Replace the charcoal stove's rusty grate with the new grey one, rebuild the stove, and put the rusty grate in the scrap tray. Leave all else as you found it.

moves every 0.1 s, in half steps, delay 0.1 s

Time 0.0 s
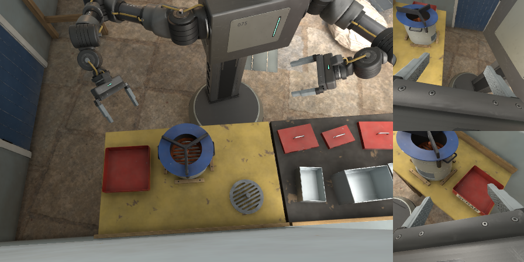C569 R423714344542563435439467428110e394686450 L574691365414551508510500600110e680690387

hold
B497500494
B489500480
R498500504 B480501461
B472501447
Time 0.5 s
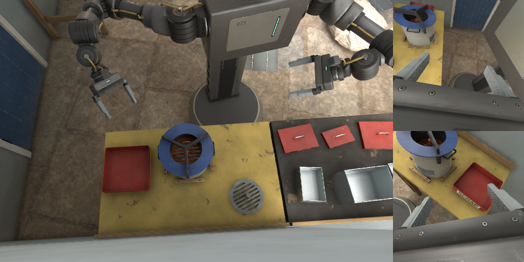C569 R420714350540563434436467430110e394686455 L571691365414550512514500599110e678690385

R494498511 L494496508 B469502442
B471501446
B478501458
B488500477
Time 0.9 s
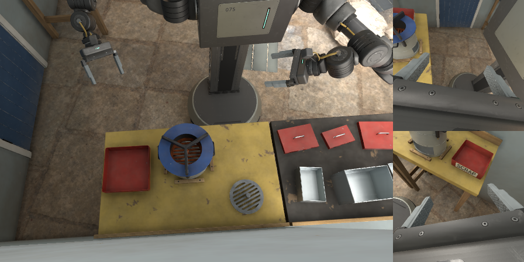C569 R402714386529562427425467442110e395686491 L554690375418551525530501595110e664690375

R505500491
R503502490 L504502493
hold
L501500503
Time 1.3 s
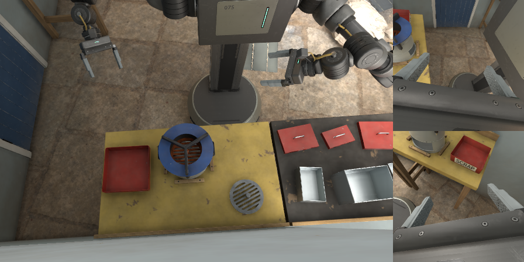C569 R401714389527563427424467444110e396686500 L553691375418551528532500595110e660690373

hold
hold
hold
hold
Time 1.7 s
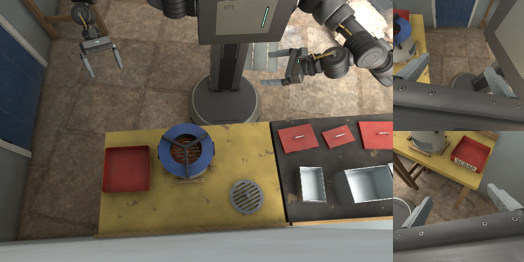C569 R401714390527563427424467444110e396686500 L553691376418551527532500595110e660690373

hold
hold
R503500490501502498460 L492502494500496500460
R507502474502506496460 L480506482501492498460
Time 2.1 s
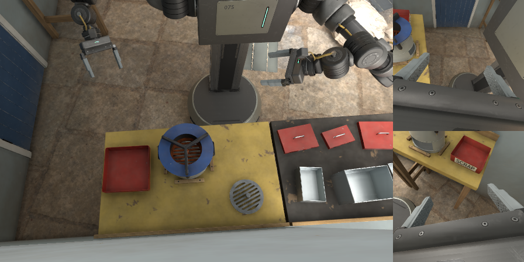C569 R401714390527563427424467444110e396686500 L553691376418551527532500595110e660690373

R511504449503510495460 L461514466500484496460
R514506431504516493460 L444518452500476496460
R519506413503520490460 L432522441500468496460
R521506405504522488468e451494406 L427526434501464494465
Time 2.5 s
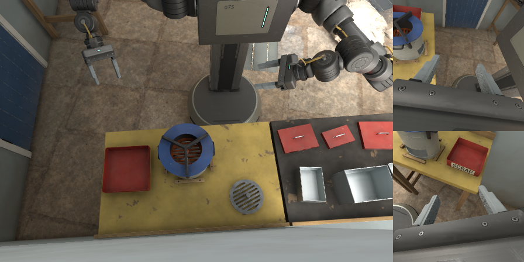C569 R404715378523563426418472450071e391685492 L544694368417553517519499598066e654690369

R524506400505522487500 L423526432501464494500
R524506400507522488500 L421526431499464493500
R523508401506524489500 L423526432499464493500
R523506401504524488500 L426524431499462493500
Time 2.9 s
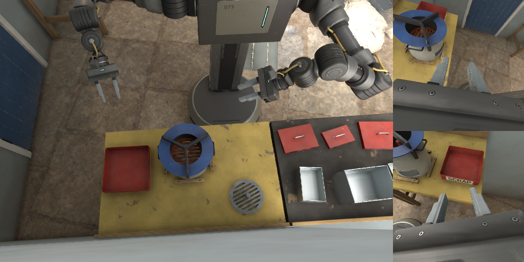C569 R410716355516565426408483466046e379680464 L526700352418557493490498600038e635689359

R524506404504524488500 L427524432501462494500
R525506402504522488500 L425524433501462494500
R523508401506522489500 L425526433499464493500
R522506403506522489500 L427526432498464495500
